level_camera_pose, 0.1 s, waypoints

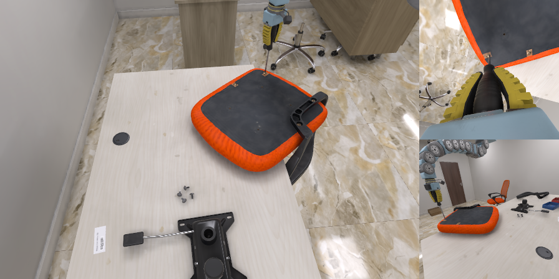R 248 606 1017, 0 100 0, -79 0 -62, 18. Base. Camera 854, -1 78 63, 100 2 0
R562652504500600500421500438018 B500500500

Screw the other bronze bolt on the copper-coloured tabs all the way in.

R562651505500600500459500409004
